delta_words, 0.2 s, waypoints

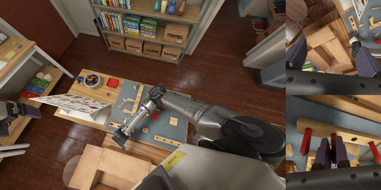R -139 763 24, -7 97 25, -97 -1 -25, 13. L -416 332 37, 0 100 0, 82 0 57, 94. Base. Head -35 68. Camera 834, 0 93 38, 100 0 0

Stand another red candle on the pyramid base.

R right 46 up 36 away 56 cw 18 close 13 L right 0 B500500500
